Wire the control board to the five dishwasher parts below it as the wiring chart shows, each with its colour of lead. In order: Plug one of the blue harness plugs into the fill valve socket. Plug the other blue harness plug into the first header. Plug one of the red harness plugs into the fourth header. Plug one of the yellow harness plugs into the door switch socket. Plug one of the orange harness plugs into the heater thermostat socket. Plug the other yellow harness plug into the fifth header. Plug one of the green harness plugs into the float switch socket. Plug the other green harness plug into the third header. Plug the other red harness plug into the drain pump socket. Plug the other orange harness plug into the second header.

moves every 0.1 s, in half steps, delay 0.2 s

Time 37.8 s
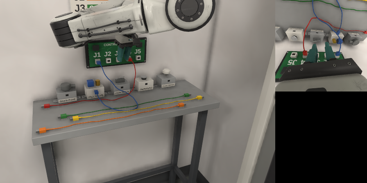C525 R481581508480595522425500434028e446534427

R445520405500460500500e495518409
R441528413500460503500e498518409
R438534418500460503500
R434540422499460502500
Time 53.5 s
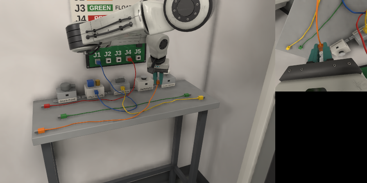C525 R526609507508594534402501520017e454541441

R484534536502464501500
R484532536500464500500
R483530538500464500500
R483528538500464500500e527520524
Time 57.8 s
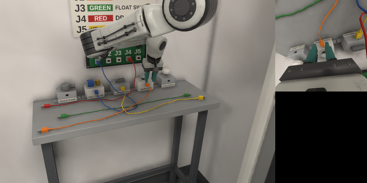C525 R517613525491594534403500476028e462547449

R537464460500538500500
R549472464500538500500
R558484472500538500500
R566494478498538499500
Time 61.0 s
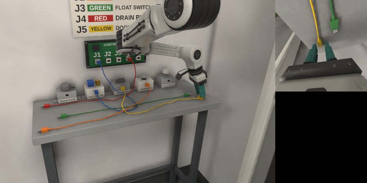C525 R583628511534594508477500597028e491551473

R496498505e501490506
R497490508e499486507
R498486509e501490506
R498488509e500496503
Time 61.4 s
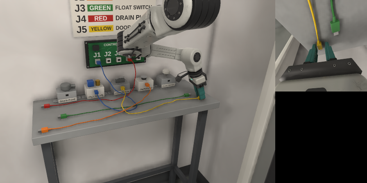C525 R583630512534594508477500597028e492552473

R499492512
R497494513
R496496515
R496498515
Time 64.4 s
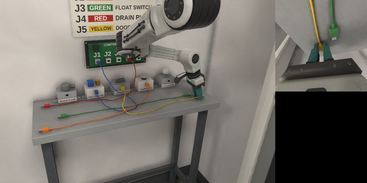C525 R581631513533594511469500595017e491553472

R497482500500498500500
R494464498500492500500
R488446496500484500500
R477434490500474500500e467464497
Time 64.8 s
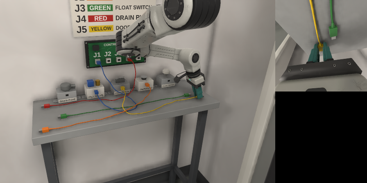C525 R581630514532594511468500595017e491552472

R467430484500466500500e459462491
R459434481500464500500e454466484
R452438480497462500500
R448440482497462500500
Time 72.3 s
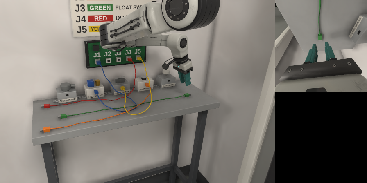C525 R564615518530594516453500588028e476544466

R503518500
hold
hold
hold
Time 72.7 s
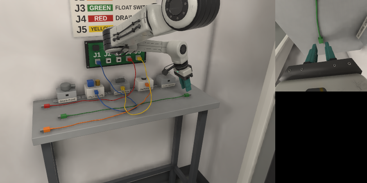C525 R565622518531594514460500592028e479549466

hold
R502508501500502500500
R502518501
R502524501500502500500
R500526500
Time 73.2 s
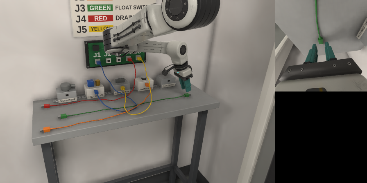C525 R565623518531594513460500592028e480549466

R500530500
R500528500
R500518500
R500510500
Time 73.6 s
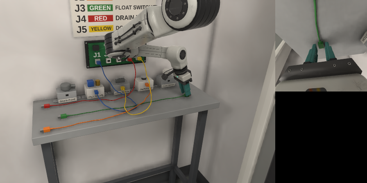C525 R565629519531594513461500592028e481553465

Re500496503
hold
hold
R501498498500502500472
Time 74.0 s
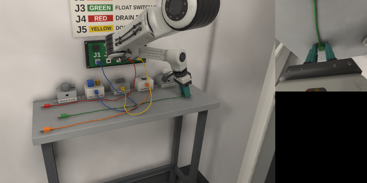C525 R565631519531594513461500592028e482554465

hold
hold
R500500500
hold
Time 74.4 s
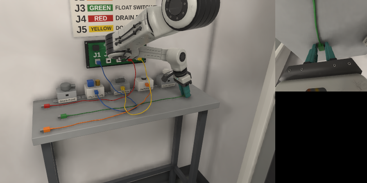C525 R565631519532594513462500592025e482553465

hold
R500498500
R500488500500498500500
R500476500500494500500
R497466500500486500500
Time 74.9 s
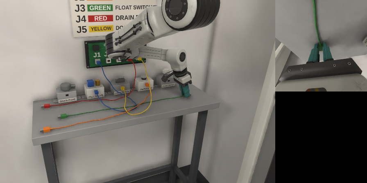C525 R565631519532594513462500592017e482553466

R494462501500476500500
R493466499500468500500
R491472498500462500500
R487476497500460500500e487490494
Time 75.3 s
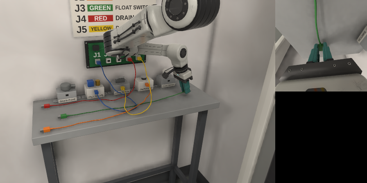C525 R565625519530594516452500588017e480551465

R481478498500462500500e487490494
R479480501500462500500
R479484507500460500500
R480492512500460500500
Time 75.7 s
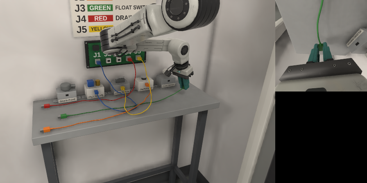C525 R562619518524594524429500571017e477549464

R481498521500460500500
R484504523500460500500
R487506526500462500500e517508508
R487508526502462501500e519506512
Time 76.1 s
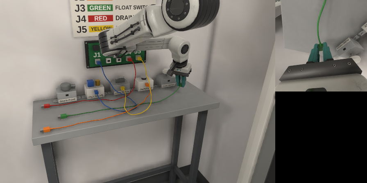C525 R558617521516594530412500547017e477550463

R490508525502460501500e521510512
R490510525500460500500e523514510
R490508525500462500500e524512511
R487508526500462500500e524510511
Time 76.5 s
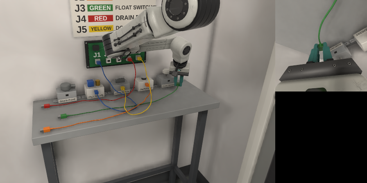C525 R555619527506594534402500519017e480553465

R489508524500460500500
R489506524500460500500
R489506524500462500500
R487504526502466501500
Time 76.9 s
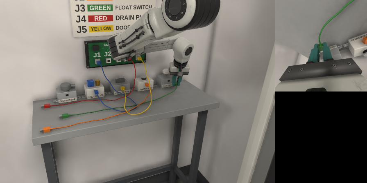C525 R552621532497594534401500490017e486555467

R487506526502474501500
R491504521500484500500
R493502515
R497500508
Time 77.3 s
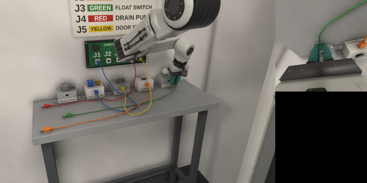C525 R550623538488594532406500465017e491557470

hold
R500498500
hold
hold
R498500506
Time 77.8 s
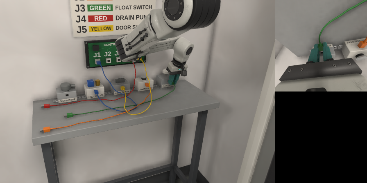C525 R549623540487594532407500463017e492557470

R496500512500498500500
R493500515e502492507
R493498515e501490506
R493498515
R492500519
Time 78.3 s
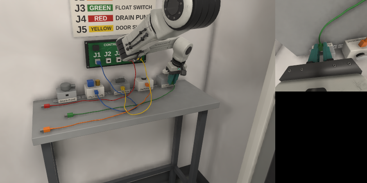C525 R548623542487594532407500462017e493556471

R491500521
R489500524
R491500521
R493500515
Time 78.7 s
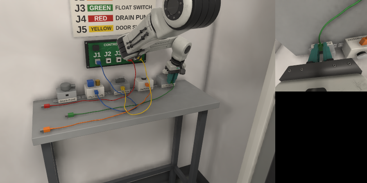C525 R547623544487594530407500462017e494555472

R497500508
R500500500
R501500498
R500500500503500500500
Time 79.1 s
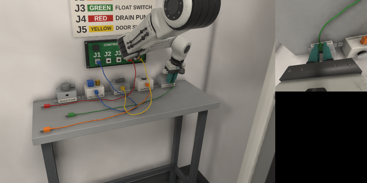C525 R547623545487594530407499462017e494555472

hold
hold
R500500500500500500511
hold
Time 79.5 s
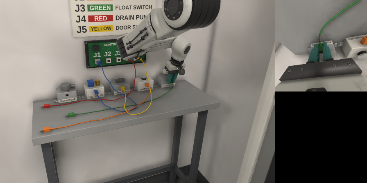C525 R547623545487594532407500462017e493555471

hold
hold
hold
hold
R501492496
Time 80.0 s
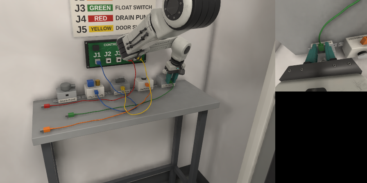C525 R547623545487594532407500462028e493556471

R503482490500498500500
R507466475500494500500
R513452452500486500500e482488496
R517448427500480500500e481490495
R521452409500474500500e486500492
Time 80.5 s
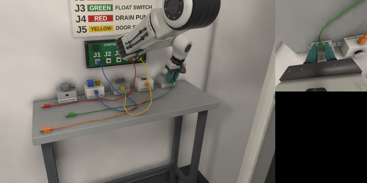C525 R548619542486594532408500461028e492555471

R518456400500470500500e493510489
R513458393500470500500e490506490
R496462395497470500500e478484495
R473468399497470500500e461458497
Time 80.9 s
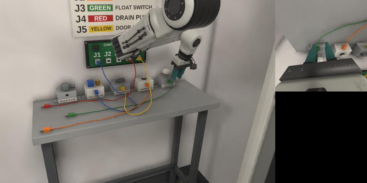C525 R552609524481594530417501445028e488555469

R449474406499468502500e447442493
R429482413500468500500e432430482
R416488423498470499500e425420472
R405490430497470500500e424420460
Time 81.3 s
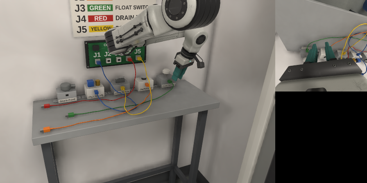C525 R546602503475594525431501428028e480548468

R400494436497468500500e425444440
R398496442497468500500e424472419
R396498448498470499500e426484403
R393500451498470499500e432482395
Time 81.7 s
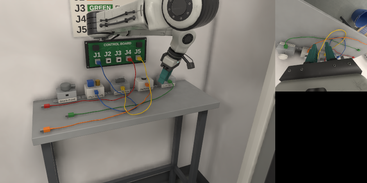C525 R527600488471594519449501414028e464533459

R394502454499470502500e439482393
R394502457499470502500e450482392
R394504457500470500500e458480388
R393504458500470500500e466478389
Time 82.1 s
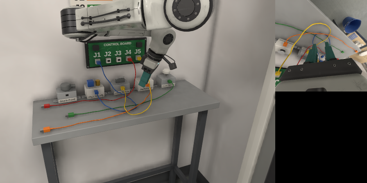C525 R504600477468594511469501405028e449529437

R393506461500470500500e477486393
R393510464500470500500e486500395
R392512466500470500500
R391514467500470500500e503514413
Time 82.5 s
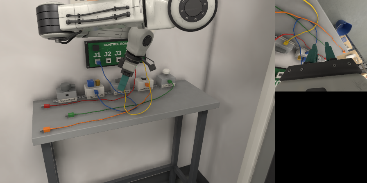C525 R481601469466594504491501400028e441525413

R391520473499470502500
R395530478500470500500e509528446
R399540489500470500500e510536467
R404550498500470500500e509536492
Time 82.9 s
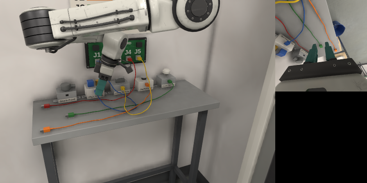C525 R457604462466594495514500401028e440527394

R417554508500474503500e505528509
R433556511502480501500
R454546510500486500500
R474532507500492500500
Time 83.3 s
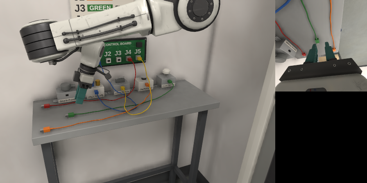C525 R437615462468594488535500406028e442535391

R489516504
hold
R500500500
hold
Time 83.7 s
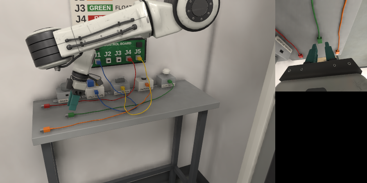C525 R430622463470594486542500409028e443539393

hold
R500508503499506502500
R502516504499512502500
R502524504502512501500
R500526503502508501500
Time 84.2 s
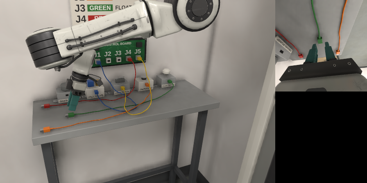C525 R429623463469594486540500408028e443539394

R500528503
R500526503500502500500e503508510
R500518500
R501510498
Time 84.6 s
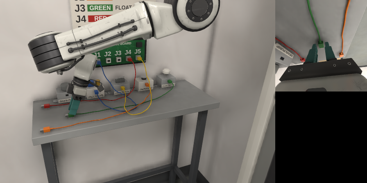C525 R430629464467594488534500406028e444542394

hold
R500500500
R500498500500500500472
hold
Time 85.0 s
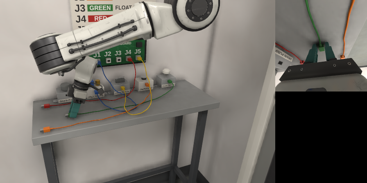C525 R430631464467594489534500406028e445543395

R500500500
hold
hold
hold
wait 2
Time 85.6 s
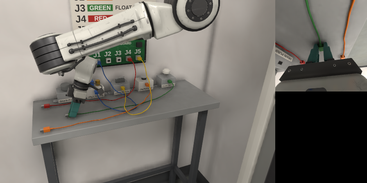C525 R429631464467594489534500406018e445543395

R500498500
R501488498500502500500
R503474500500504500500
R511454499500510500500
R521438496500518500500
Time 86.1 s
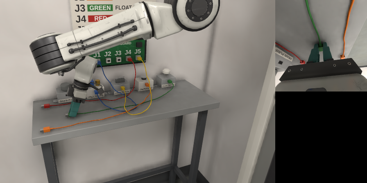C525 R430631464467594489533500406017e444543394

R532428495499528502500e487450477
R545428495499534502500e487444477
R554432497498536499500e491448480
R557434499498536499500e494456482
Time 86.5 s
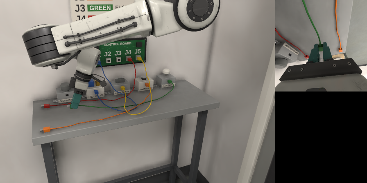C525 R434618463466594494520501402017e442535390

R561438507498536499500e498482486
R562444518500536500500e498492499
R562450531500536500500e499508512
R562454544500538500500e499514530
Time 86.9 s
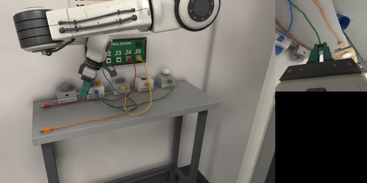C525 R446604463465594502493500400017e441527386

R562460551500538500500e497504546
R559464557500536500500
R558470561500536500500
R558474566500538500500
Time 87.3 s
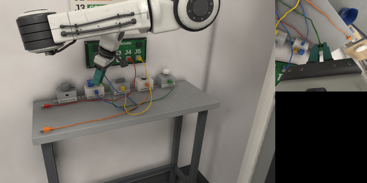C525 R459594472467594512466500406017e441528392

R555476569500538500500e502482575
R551478571500536500500e503478574
R547482576500536500500e508496570
R542486579500538500500e513524561
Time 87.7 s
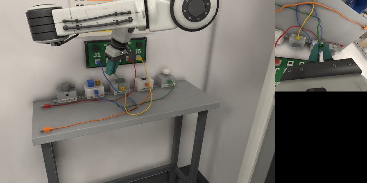C525 R472588486471594520441499419017e440525407

R532492582500538500500e515530555
R520500585500536500500e515512555
R507508585501536498500e512502546
R498512577501534498500
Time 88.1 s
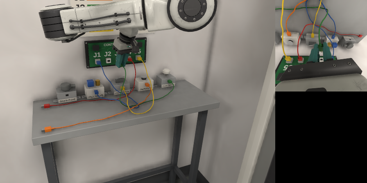C525 R481585502478594527421499438017e443527422

R492512565502526501500
R492512552502518501500
R493508535
R494504518
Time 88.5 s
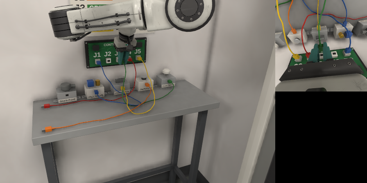C525 R481588519485594531409499459017e446528431

R497500508
hold
hold
hold
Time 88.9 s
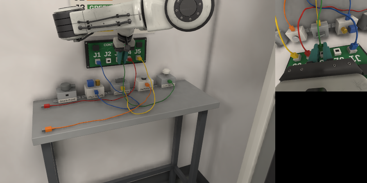C525 R480589524486594532407499462017e447529434

R500498503500502500500
R497498508500502497500
R494498513
R493498515
R493498515
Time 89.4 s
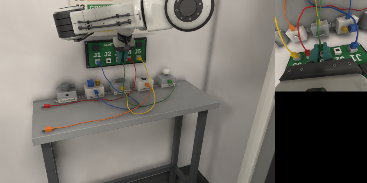C525 R480589525487594532407500463017e448529434

R494498518e504492514
R492498519
R493498522
hold
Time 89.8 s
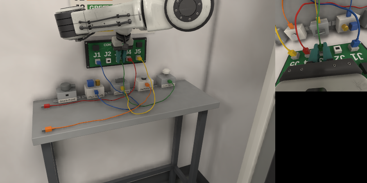C525 R479589528488594531407500463017e448528436

hold
R499500504
R502500497
R504498495
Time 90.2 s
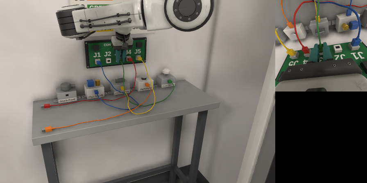C525 R478589529488595530407500463017e449528437

R504498495
hold
hold
R504498495500500500511
hold
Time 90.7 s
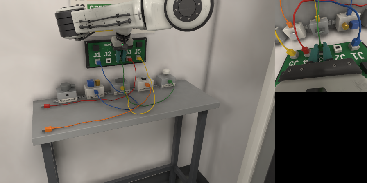C525 R478589529487594532407500463017e448528436

hold
R504498495
hold
hold
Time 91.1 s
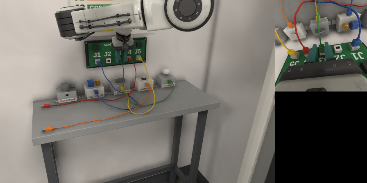C525 R479589528487594532407500463028e448528436

R500494497
R501484493
R492474481500494500500
R477466464500484500500
R457468448500474500500e479476453
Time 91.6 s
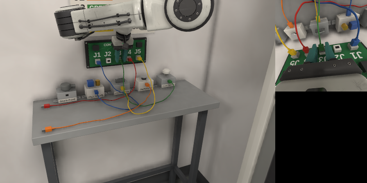C525 R479587528487594532407500463028e448528435

R441478436498468499500
R432488431498464499500
R429494429500462500500
R426498432499462502500e485496432
